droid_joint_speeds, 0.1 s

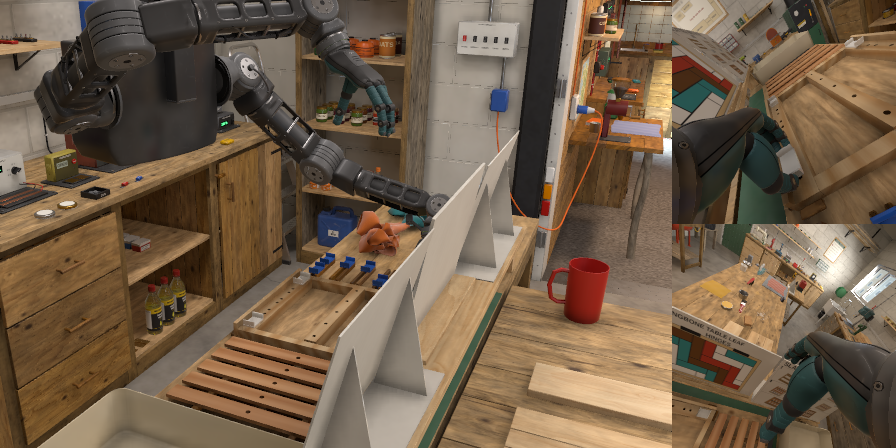R joints 121 17 -100 84 -95 77 -112, 592 9 590, 0 0 -100, 100 0 0, 96, tips 15 -12 123, 21 106 124, 4 106 125, -13 107 122. L joints 28 30 -12 51 76 -81 -96, 544 359 87, 2 -10 -99, -20 97 -10, 42, tips 15 -18 124, 24 -74 125, 6 -74 125, -10 -43 56. Torso joints 603. Base. Camera 1283 -1053 866, -54 76 -35, 81 58 2

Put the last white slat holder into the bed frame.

[0.00, 0.00, 0.00, 0.00, 0.00, 0.00, 0.00, 0.00, 0.000, 0.000, 0.000, 0.000, 0.000, 0.000, 0.000, 0.000, 0.000, 0.000, 0.000, 0.000, 0.00, 0.00, 0.00, -0.01, 0.00, 0.00, -0.01, 0.72, 0.000, 0.000, 0.000, 0.000, 0.000, 0.000, 0.000, 0.000, 0.000, 0.000, 0.000, 0.000, 0.000, 0.000, 0.000, 0.00]
